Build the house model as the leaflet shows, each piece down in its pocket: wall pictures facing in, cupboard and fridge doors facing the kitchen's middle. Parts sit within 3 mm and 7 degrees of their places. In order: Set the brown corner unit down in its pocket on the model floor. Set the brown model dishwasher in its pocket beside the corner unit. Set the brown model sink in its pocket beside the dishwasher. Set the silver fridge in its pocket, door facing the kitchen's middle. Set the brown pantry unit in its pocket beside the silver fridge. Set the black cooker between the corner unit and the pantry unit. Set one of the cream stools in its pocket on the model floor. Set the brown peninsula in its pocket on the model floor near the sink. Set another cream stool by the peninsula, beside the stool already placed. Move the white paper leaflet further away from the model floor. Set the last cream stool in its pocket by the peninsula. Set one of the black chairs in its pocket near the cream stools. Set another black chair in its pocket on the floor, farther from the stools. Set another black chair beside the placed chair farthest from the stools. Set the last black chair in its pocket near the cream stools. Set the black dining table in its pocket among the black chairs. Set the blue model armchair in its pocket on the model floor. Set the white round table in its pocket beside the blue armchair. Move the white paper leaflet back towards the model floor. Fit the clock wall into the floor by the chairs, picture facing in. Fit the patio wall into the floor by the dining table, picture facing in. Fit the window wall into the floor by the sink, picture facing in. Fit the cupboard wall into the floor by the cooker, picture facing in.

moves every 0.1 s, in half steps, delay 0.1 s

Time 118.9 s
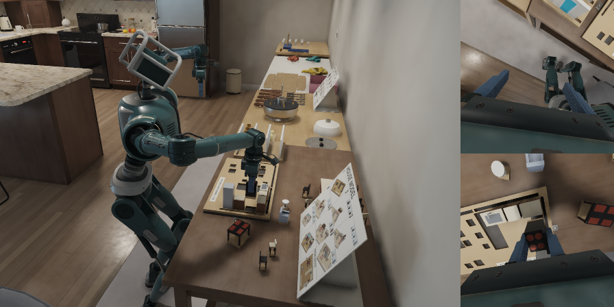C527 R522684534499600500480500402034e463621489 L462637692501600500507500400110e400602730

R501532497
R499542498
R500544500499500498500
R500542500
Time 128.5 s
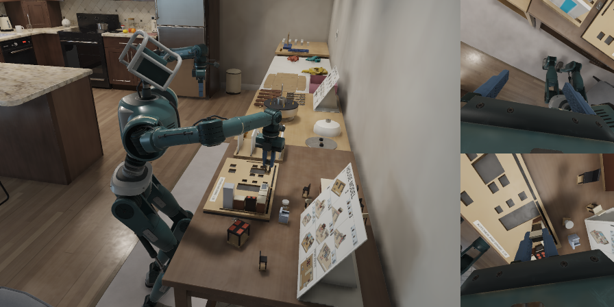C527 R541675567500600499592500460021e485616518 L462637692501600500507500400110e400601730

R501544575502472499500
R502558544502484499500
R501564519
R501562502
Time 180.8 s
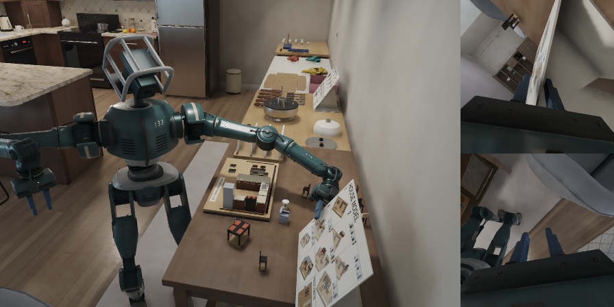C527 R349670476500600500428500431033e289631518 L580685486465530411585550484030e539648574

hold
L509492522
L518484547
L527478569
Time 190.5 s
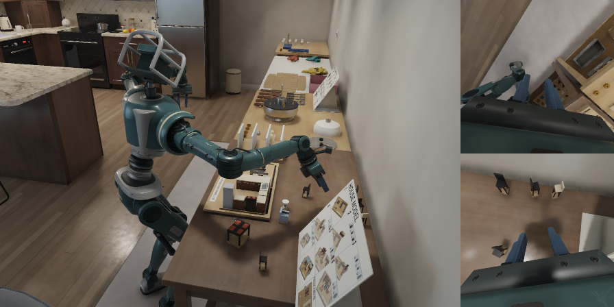C527 R597685535554584492510484402043e501640504 L431670728500600500596500527030e358631730

R596520439521530470500e531488529 Le499500498
R577522455515520479500
R556518474509512486500
R528514489
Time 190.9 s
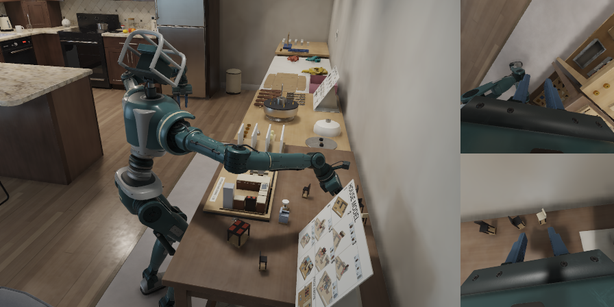C527 R615690522567574490489496401043e507638510 L431670728500600500596500527030e358631730

hold
hold
R501500502
hold
hold
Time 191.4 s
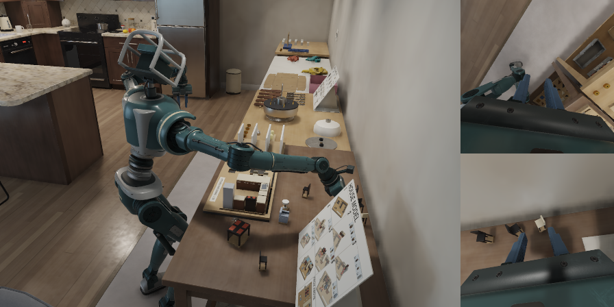C527 R620692520569571489486499401043e509638512 L431670728500600500596500527030e358631730

hold
R514516492
R529532486502502499500
R540544487
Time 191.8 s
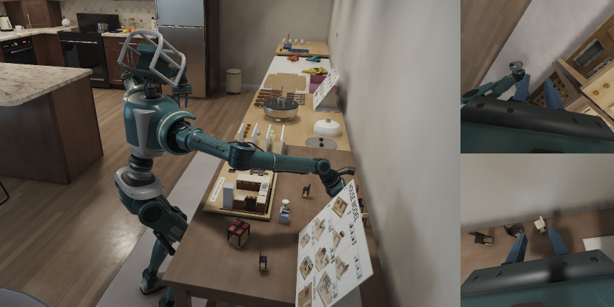C527 R622694519569571490485500401043e510638513 L431670728500600500596500527030e358631730

R541544490
R540540493
R535534495499500498500
R521522498
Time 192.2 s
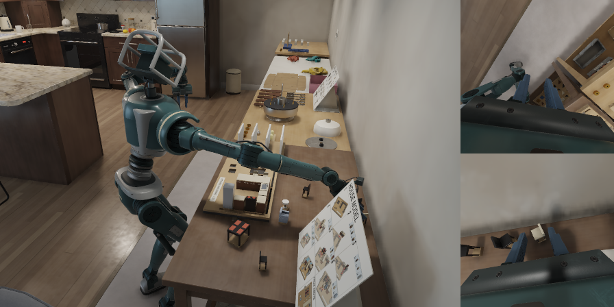C527 R630703517570571490485500401043e519642525 L431670728500600500596500527030e358631730

hold
hold
hold
hold
R500500500500500500494
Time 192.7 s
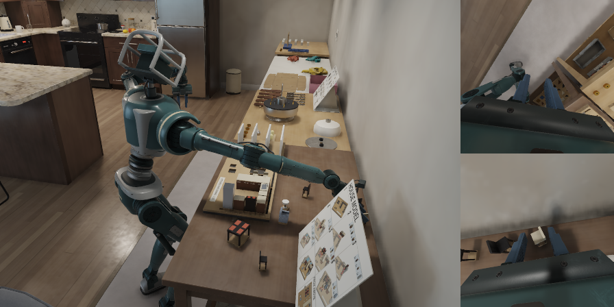C527 R632704517570571489485500401043e521646530 L431670728500600500596500527030e358631730

hold
hold
R499502498500500500494
hold
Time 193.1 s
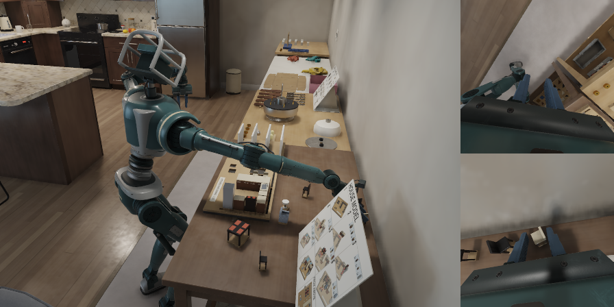C527 R632704517570571489485500401033e521646530 L431670728500600500596500527030e358631730

R500500500500500500494
hold
R500500500500500500494
R500500500
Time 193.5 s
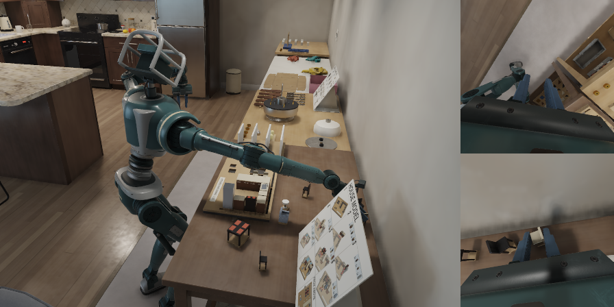C527 R632704517570571489485500401022e521646530 L431670728500600500596500527030e358631730

R500500500500500500494
hold
R500500500500500500494
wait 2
R500474500
R500446500
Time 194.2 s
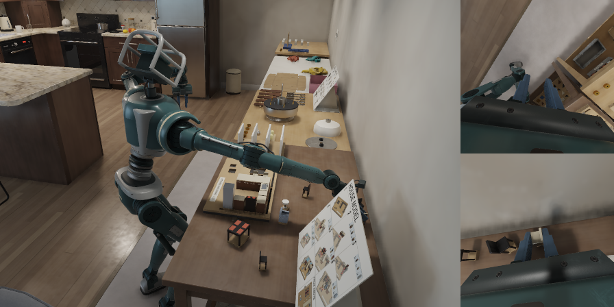C527 R632704517570571489485500401021e521646530 L431670728500600500596500527030e358631730

R498416501
R493402505497496503500
R468408517486484514500
R440428532475470525500
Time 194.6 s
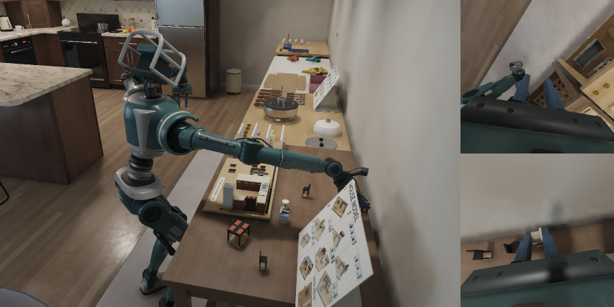C527 R631689517570571490486499401021e519638525 L431670728500600500596500527030e358631730

R415462546469456531500
R402492556468446538500e466488457
R395506561467440541500e472490468
R393508561469436542500
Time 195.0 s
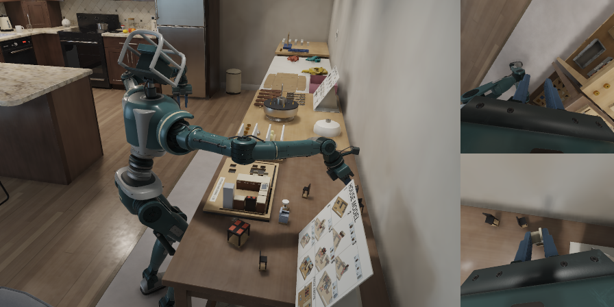C527 R615679526556583492517480404021e511633515 L431670728500600500596500527030e358631730

R390508560476434542500
R390508560479432540500
R391506562486430540500
R391504562489428539500
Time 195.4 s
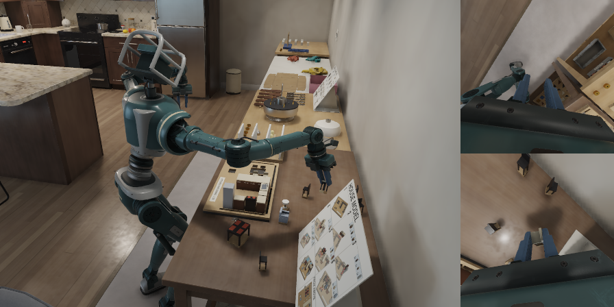C527 R596680537536593496559474423021e507633510 L431670728500600500596500527030e358631730

R391504562494428539500
R390504560498428537500
R390504560502428538500
R389502563508428536500
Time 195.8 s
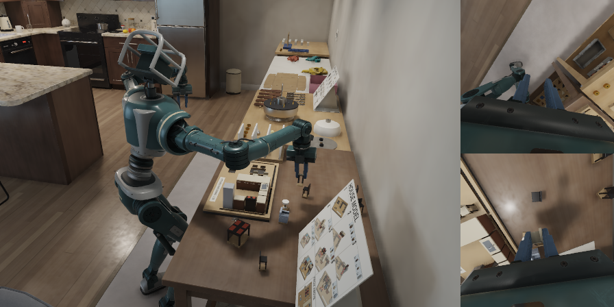C527 R571681552507600501595493471021e506634509 L431670728500600500596500527030e358631730

R389502563512426536500
R391500562518428534500
R391500562522430534500e505492507
R391500562526430533500e508490510
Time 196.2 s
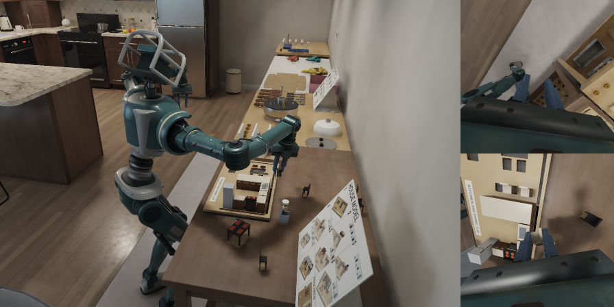C527 R548681565482598505596517523021e506634509 L431670728500600500596500527030e358631730

R389498563530432533500
R391498562537434533500
R392496564540436531500
R394496563544438530500
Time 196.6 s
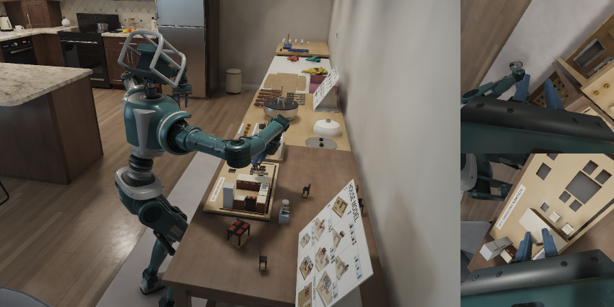C527 R526680578457590510567525569021e508633511 L431670728500600500596500527030e358631730

R395502561546442529500
R402512556545450527500e516496519
R430534540536466520500
R462552524521482511500
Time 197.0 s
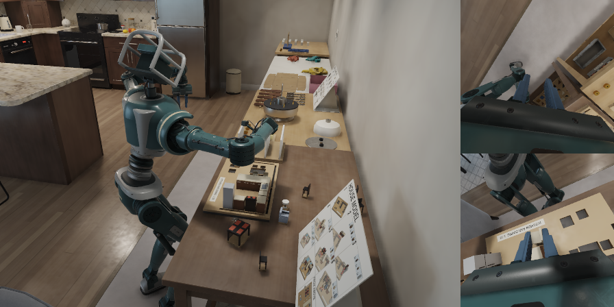C527 R504681590436576513528508596021e511633514 L431670728500600500596500527030e358631730

R485560510
R495554504
R501532502
hold
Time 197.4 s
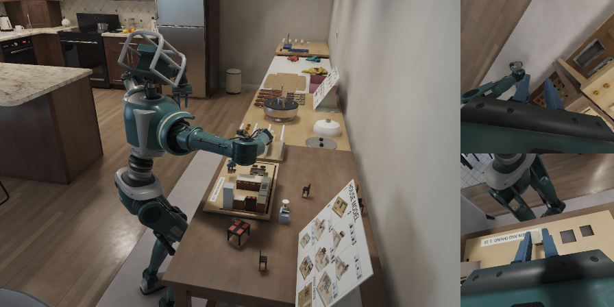C527 R499692593431571514520500598021e513635517 L431670728500600500596500527030e358631730

hold
R500500500
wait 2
R500516500501500502500
R500530500
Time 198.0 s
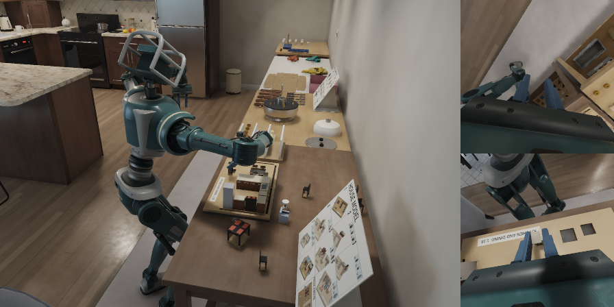C527 R500693593431571514520500598021e513635517 L431670728500600500596500527030e358631730

R500530500
R498522501
hold
R500504500
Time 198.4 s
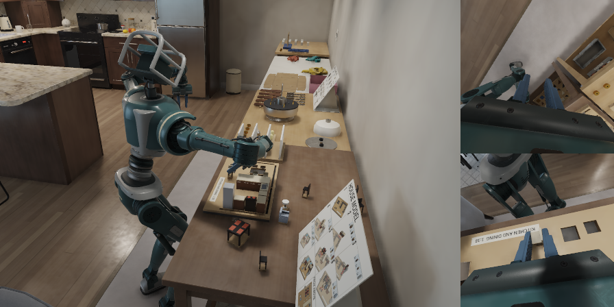C527 R499699593431571514520500598021e514636518 L431670728500600500596500527030e358631730

hold
hold
R502504499
R502506499
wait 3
R500506500499500498512
hold
hold
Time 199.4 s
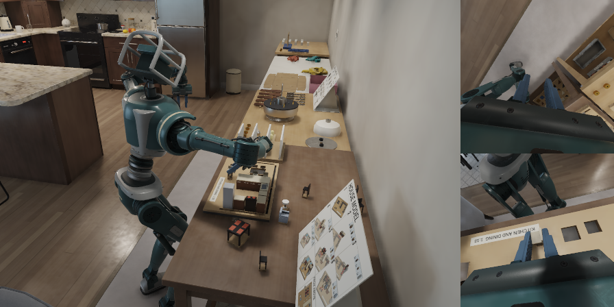C527 R499699593431571514520500598024e514636518 L431670728500600500596500527030e358631730

R500500500
hold
hold
R518482497500500500505
R534464493
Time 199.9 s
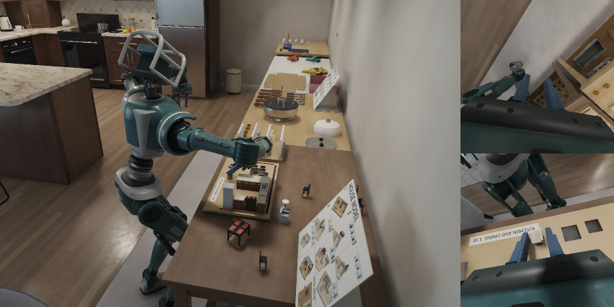C527 R499700593431571514520500598033e514637518 L431670728500600500596500527030e358631730

R542448492500500494500
R538438492498500484500e489478489
R517436495492500458500
R497444499487500439500
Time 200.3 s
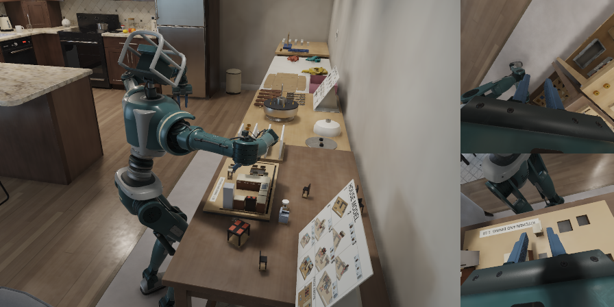C527 R506692592433573514520500598038e513634517 L431670728500600500596500527030e358631730

R488466503488500442500
R488490503493500460500
R493502503497500482500
hold
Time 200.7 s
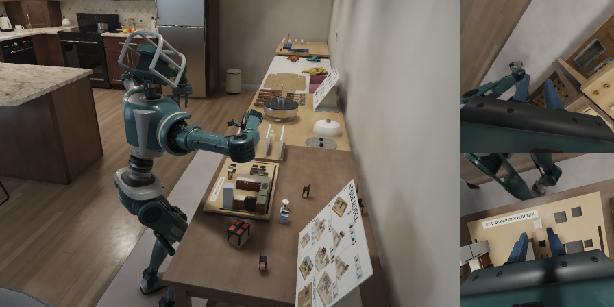C527 R506682592465593507520500598038e510630514 L431670728500600500596500527030e358631730

R500500500
hold
hold
R494524500
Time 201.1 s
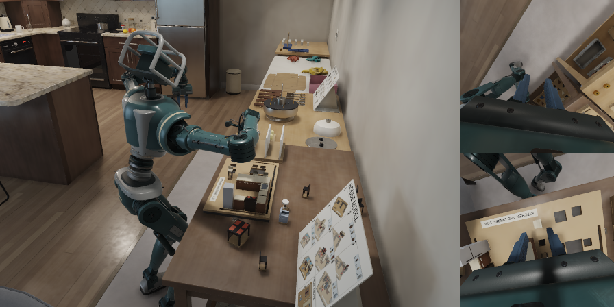C527 R506682592470595507521500598038e510630514 L431670728500600500596500527030e358631730

R488546503
R484556504498500501500
R483556505
R483554505
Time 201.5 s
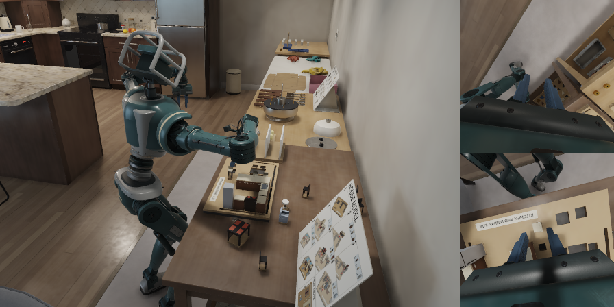C527 R504690592469595506520500598038e511632515 L431670728500600500596500527030e358631730

R484548502
R490528502
hold
R500500500
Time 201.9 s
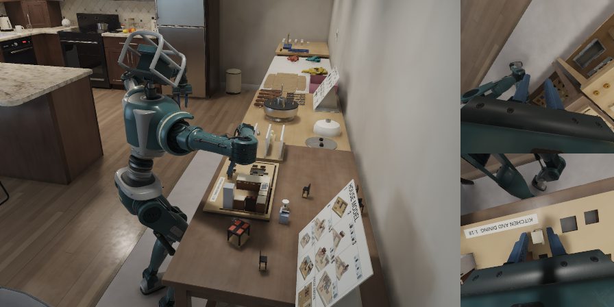C527 R500700593469595506520501598038e513634516 L431670728500600500596500527030e358631730

hold
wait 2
R500500500500500500494
hold
hold
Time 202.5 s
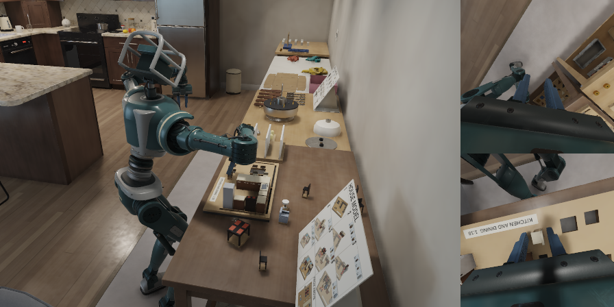C527 R500700593469595506520500598037e512634516 L431670728500600500596500527030e358631730

R500500500500500500494
hold
R500500500500500500494
hold
